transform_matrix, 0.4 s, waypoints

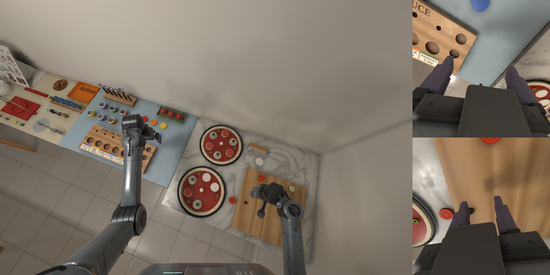R 237 -268 924, 0 0 -100, -24 -97 0, 45. L 509 303 1007, 0 0 -100, 0 -100 0, 94. Base. Head 0 68. Camera 217 0 1782, 37 0 -93, 0 -100 0
right matrix: 0.971 -0.237 -0.001 0.237 -0.237 -0.971 0.005 -0.268 -0.002 -0.004 -1.000 0.924; gripper: 0.045
left matrix: 1.000 0.000 0.000 0.509 0.000 -1.000 0.000 0.303 0.000 0.000 -1.000 1.007; gripper: 0.094
base: 0.000 0.000 0.000
head: 0.000 1.188

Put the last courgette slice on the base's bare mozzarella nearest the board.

right matrix: 0.993 -0.114 0.001 0.259 -0.114 -0.993 0.000 -0.413 0.001 0.000 -1.000 0.915
left matrix: 1.000 0.000 0.000 0.510 0.000 -1.000 0.000 0.303 0.000 0.000 -1.000 1.007
